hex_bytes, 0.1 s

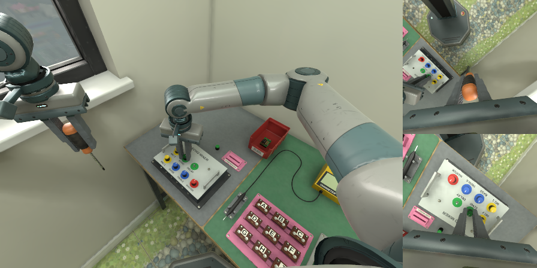R -60 562 378, 1 100 0, -96 1 27, 17. L -308 373 287, 0 100 1, -97 0 -23, 29. Base. Head -12 49. Camera 628, 0 75 66, 100 0 0

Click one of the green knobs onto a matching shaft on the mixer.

7F780283C800800800FFF800800800800800800FFF800800800800800
